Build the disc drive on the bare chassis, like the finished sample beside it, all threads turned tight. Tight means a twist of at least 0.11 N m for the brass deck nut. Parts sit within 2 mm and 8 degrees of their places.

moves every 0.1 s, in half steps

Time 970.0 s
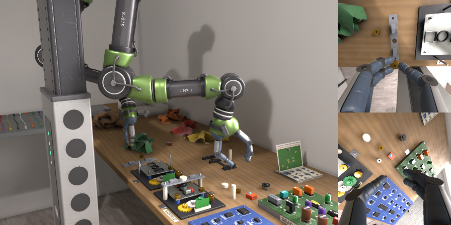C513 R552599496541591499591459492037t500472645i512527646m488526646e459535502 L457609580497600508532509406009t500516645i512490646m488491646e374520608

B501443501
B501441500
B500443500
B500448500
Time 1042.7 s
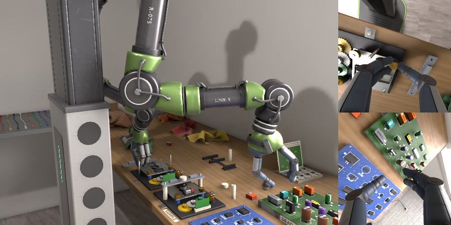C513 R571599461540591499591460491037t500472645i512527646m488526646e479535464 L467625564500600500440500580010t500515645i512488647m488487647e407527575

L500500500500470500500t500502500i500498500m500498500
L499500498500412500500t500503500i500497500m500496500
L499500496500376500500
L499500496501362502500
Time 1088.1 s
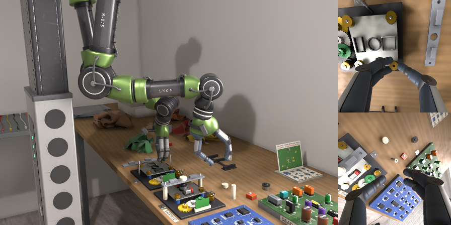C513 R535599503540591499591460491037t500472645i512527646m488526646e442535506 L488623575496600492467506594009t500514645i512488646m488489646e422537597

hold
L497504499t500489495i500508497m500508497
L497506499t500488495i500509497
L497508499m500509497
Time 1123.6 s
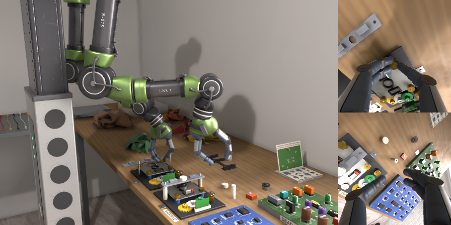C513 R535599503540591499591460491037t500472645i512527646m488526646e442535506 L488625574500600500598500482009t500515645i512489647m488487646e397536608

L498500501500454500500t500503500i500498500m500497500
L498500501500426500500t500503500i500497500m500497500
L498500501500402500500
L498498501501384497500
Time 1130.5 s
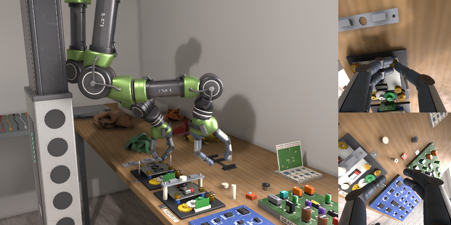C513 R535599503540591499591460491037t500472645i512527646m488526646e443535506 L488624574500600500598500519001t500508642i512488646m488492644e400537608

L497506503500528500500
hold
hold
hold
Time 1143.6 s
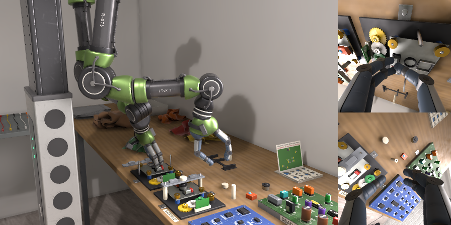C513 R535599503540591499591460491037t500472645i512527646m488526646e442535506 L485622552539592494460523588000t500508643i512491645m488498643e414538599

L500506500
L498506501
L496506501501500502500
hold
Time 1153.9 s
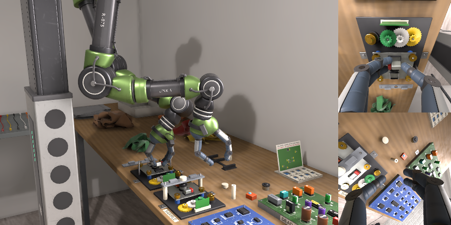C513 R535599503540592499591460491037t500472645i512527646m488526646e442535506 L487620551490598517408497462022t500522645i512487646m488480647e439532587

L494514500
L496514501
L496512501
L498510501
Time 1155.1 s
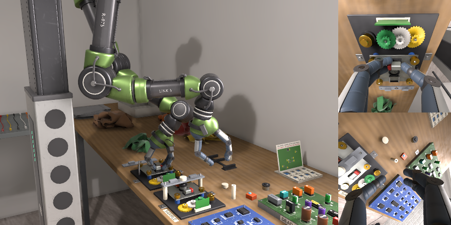C513 R535599503540592499591460491037t500472645i512527646m488526646e442535506 L486624551489597521407497463021t500521645i512487645m488480646e442531585

Lt500493498i500502499m500511497
Lt500491497i500503499m500512496
L498500501
L499500503
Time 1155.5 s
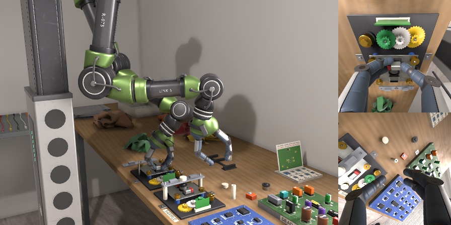C513 R535599503540592499591460491037t500472645i512527646m488526646e442535506 L486624551489597521407497463019t500521645i512490644m488480646e442531584

L501502502t500492498
Lt500496499i500498501m500510497
L499504503m500509497
Lt500495499m500510497
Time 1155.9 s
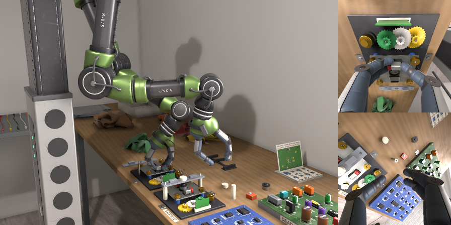C513 R535599503540591499591460491037t500472645i512527646m488526646e442535506 L487624551489597521407497463019t500521645i512489644m488480646e443530584

Lt500493499i500501500m500511497
L496504501t500492498
Lt500491497m500512496
hold
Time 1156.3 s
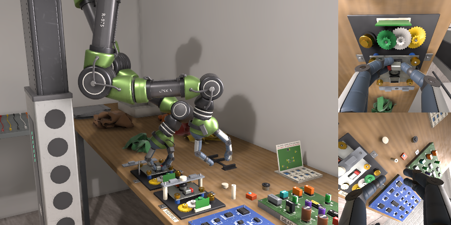C513 R535599503540591499591460491037t500472645i512527646m488526646e442535506 L487624551489597521407497463019t500521645i512490644m488480646e443530584

hold
Li500501500
Lt500494498m500509497
Lt500498499m500503499
Lt500501500i500499500m500499500
Lt500502500i500497500m500498500
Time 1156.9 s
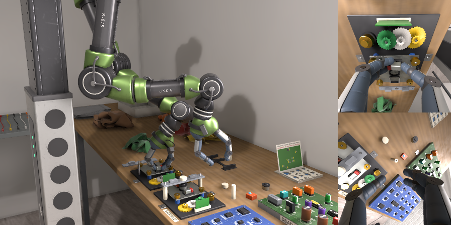C513 R535599503540592499591460491037t500472645i512527646m488526646e442535506 L487624551489597521407497463020t500522645i512491644m488479647e443530584

Lt500503500i500495501m500497500
L498502501t500504500i500494501m500496500
Li500493502m500497500
Lt500501500i500493502m500499500
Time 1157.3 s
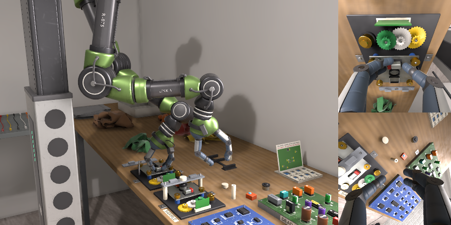C513 R535599503540591499591460491037t500472645i512527646m488526646e442535506 L486624551489597521407497463026t500526645i512489643m488475647e443530584

Lt500499500i500492502
hold
Li500492503
hold
Li500493503
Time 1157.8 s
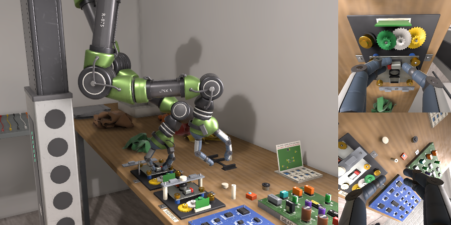C513 R535599503540591499591460491037t500472645i512527646m488526646e442535506 L487624551489597521407497463027t500525645i512486643m488475647e443530584

Li500492503
hold
R501498502501510502500 L497492503499500498500i500497501
R508498503501528504500 L497480503i500499501
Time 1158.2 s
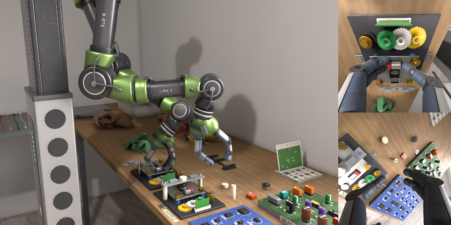C513 R535599503540592498591460489037t500472645i512527646m488526646e443535506 L487624551489597520407497463031t500525645i512479646m488475647e443530584

R517498506500548506500 L496468501498500494500i500499500
R526498507502568510500 L496458501494500491500t500501501i500497500
R533498506504582511500 L495454504491498488500
R536498505507588512500 L495452509490498485500t500502501i500497501
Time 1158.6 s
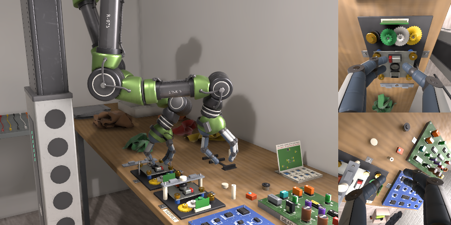C513 R540599503532594485582465454037t500472645i512527646m488526646e449537505 L487617551494598517407501463033t500526645i512477646m488475647e437533588

R537498507509590512500 L495452515489496483500t500501500i500498500
R536496505511590511500 L494452522486494482500
R535496506512592508500 L493450531486490482500i500499500
R535496506512592508500 L491450542486488480500
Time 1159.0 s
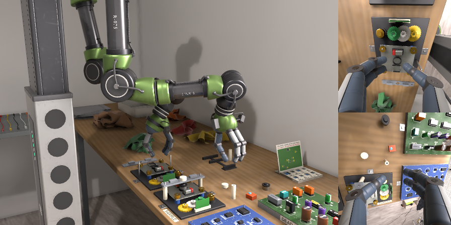C513 R546599504516596478550473418037t500472645i512527646m488526646e459538505 L486609555504599510409507459034t500526645i512475646m488475647e426536595

R535498506514592507500 L491448559486482480500
R536500505515590505500 L489450582486474482500
R536502503514590503500 L487454602487466484500
R536506503515590500500 L485464620487460484500
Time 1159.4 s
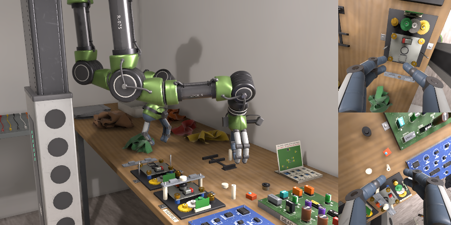C513 R552599505501598480502480402037t500472645i512527646m488526646e465538505 L485601568513599503418512445034t500526645i512475646m488475647e412538602

R536510503514592499500 L484474627490458485500
R535516501514592497500 L484484629493456488500
R535526501513590495500 L485492626496458491500
R535540501514590492500 L486496624498458494500
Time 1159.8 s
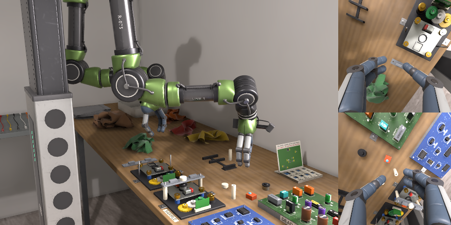C513 R558603505494599489452488413037t500472645i512527646m488526646e468538505 L483599589519598502434514426034t500526645i512475646m488475647e398537603

R531560503512582491500 L488500621498458494500
R527582502510570492500 L489502618498458494500
R516586502506548493500 L488502617498460494500
R508570499502528495500 L488500617499460492500
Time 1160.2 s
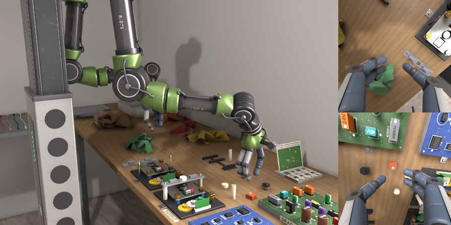C513 R563615506495600497423494436037t500472645i512527646m488526646e468538505 L481599609522598504454514412034t500526645i512475646m488475647e394536598

R502546499 L487500608501464491500
R500524500 L487500593500468489500
L490502568501476491500
hold
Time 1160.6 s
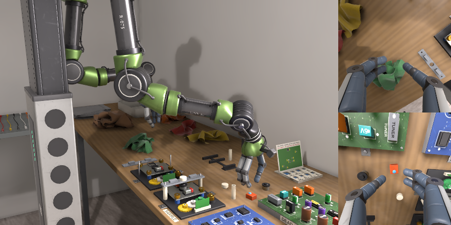C513 R563620506496600497421495439037t500472645i512527646m488526646e469537505 L479599623526596508471515406034t500526645i512475646m488475647e395536593

R497500499
L498500505
hold
hold
R497516499500502500500
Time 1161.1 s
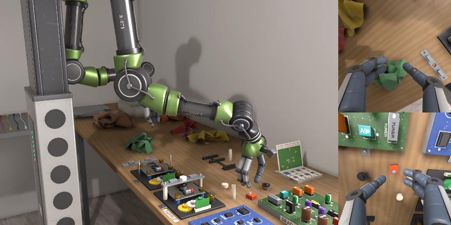C513 R563620506496600497421495439037t500472645i512527646m488526646e469537505 L479599625526596508472516405034t500526645i512475646m488475647e395536593

R499534496500506500500
R499546496
R499546496500504500500
R499538498
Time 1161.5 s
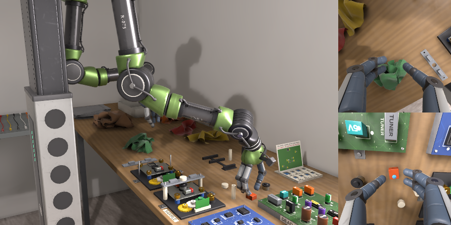C513 R563627505496600497420495441037t500472645i512527646m488526646e472537504 L479599625526596508472516405034t500526645i512475646m488475647e395536593

R499528498t500504500i500496500m500496500
Rt500505500
Ri500495500m500495500
Rt500505500i500495500m500496500
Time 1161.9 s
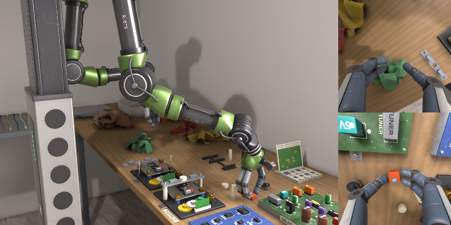C513 R563630505496600497420495441028t500477645i512522646m488522646e473537504 L479599625526596509472516405034t500526645i512475646m488475647e395536593

Rt500505500i500496500m500496500
Rt500505500i500495500m500496500
Rt500505500i500496500m500496500
Rt500501500i500499500m500499500
Rt500505498i500497499m500497499
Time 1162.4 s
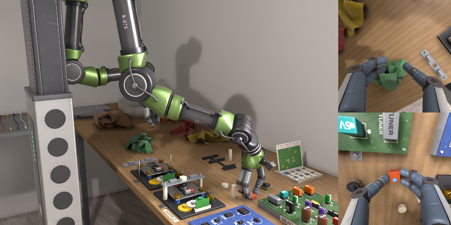C513 R563630505496600497420495441021t500481646i512519647m488519647e473537504 L479599625526596509472516405034t500526645i512475646m488475647e395536593

Rt500510496i500493497m500493497
Rt500513495i500490497m500490497
hold
Ri500490497m500490497
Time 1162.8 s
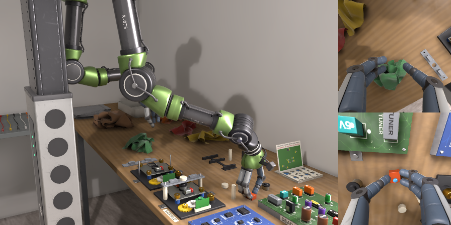C513 R563630505496600497420495441019t500483645i512519646m488519646e473537504 L479599625526596509472516405034t500526645i512475646m488475647e395536593

hold
R498500501
hold
hold
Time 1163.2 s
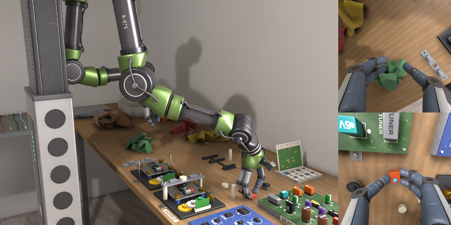C513 R563630505496600497420495441019t500483645i512519646m488519646e473537504 L479599625526596508472516405034t500526645i512475646m488475647e395536593

hold
R497480499
R496458501500498500500
R484434508500488500500
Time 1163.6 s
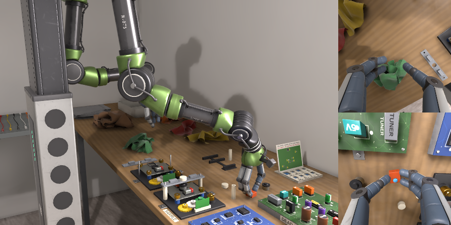C513 R563626505496600497420495440018t500483645i512519646m488519646e472537504 L479599625526596509472516405034t500526645i512475646m488475647e395536593

R469422521498472501500
R446428538496448500500
R424446554496428500500
R409464564496414500500
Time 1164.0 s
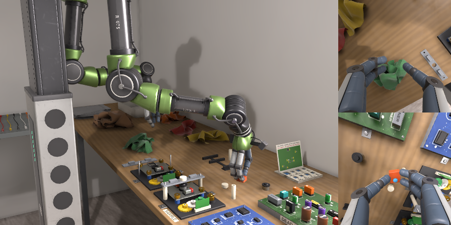C513 R554616512498600493441493419018t500483645i512519646m488519646e463538505 L479599625526596509472516405034t500526645i512475646m488475647e395536593

R406478567496408500500
R404486568494406500500
R404492568496404500500
R402494569496404500500
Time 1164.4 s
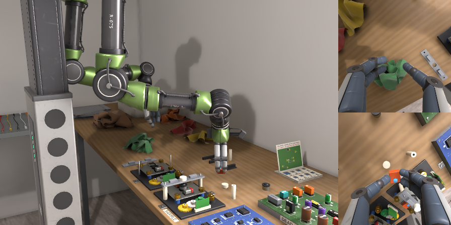C513 R539613523503599490491490401018t500483645i512519646m488519646e453537504 L479599625526596508472516405034t500526645i512475646m488475647e395536593

R402498569497404497500
R402498567497406497500
R402500567497406497500
R404500566499406496500
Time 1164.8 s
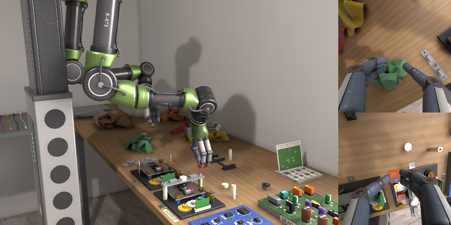C513 R523613534511599491543487411018t500483645i512519646m488519646e445536500 L479599625526596508472516405034t500526645i512475646m488475647e395536593

R404500566499406496500
R404500566500406496500
R405500565500406496500
R407500563500408496500
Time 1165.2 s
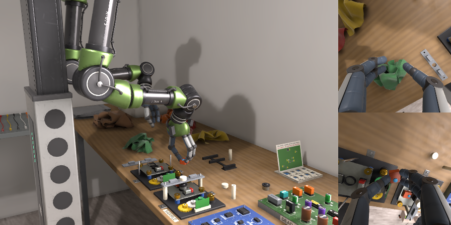C513 R507613545517599497583484446018t500483645i512519646m488519646e442534492 L479599625526596508472516405034t500526645i512475646m488475647e395536593

R410502561500412496500
R411502559502414495500
R414504560503416497500
R414504560503414497500
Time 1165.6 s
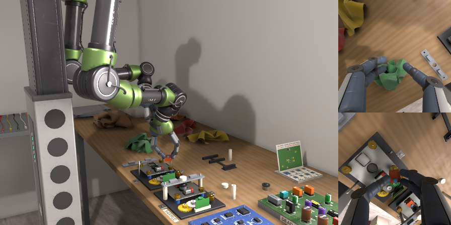C513 R493614555519598507598482492018t500483645i512519646m488519646e446534485 L479599625526596509472516405034t500526645i512475646m488475647e395536593

R414508560504414499500
R417516556504418499500
R424526552504424499500
R446532537504446499500
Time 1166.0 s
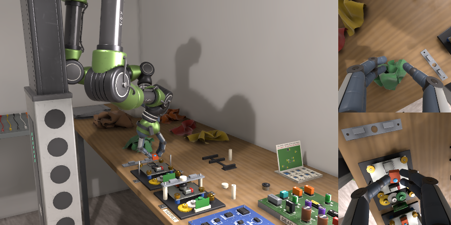C513 R480617564515597517591480536018t500483645i512519646m488519646e454535484 L479599625526596509472516405034t500526645i512475646m488475647e395536593

R469532519
R488524507
R496514501
hold
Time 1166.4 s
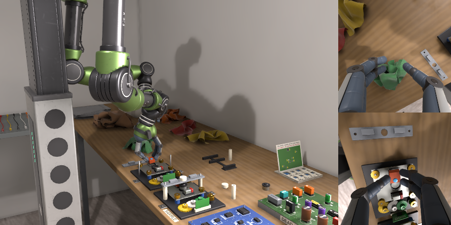C513 R477620566514597519588479543018t500483645i512519646m488519646e456535486 L479599625526596508472516405034t500526645i512475646m488475647e395536593

hold
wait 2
R502502499
R504504500
R504504500
